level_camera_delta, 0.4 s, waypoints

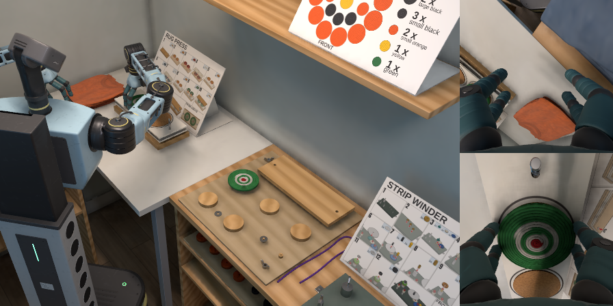R -361 1177 1812, 0 100 0, 78 0 63, 98, tips 18 -57 132, 19 57 132, -19 60 131, -19 -60 131. L -657 1097 1702, 31 95 -3, -93 31 19, 77, tips 19 47 131, 19 -47 131, -19 -47 131, -19 47 131. Base. Camera 1257, 1 63 78, 100 -1 0

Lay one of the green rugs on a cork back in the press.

R500504500500500500509t500494500i500506500m500505500r500494500 L500500500500500500499t500501500i500500500m500500500r500500500 B500500500
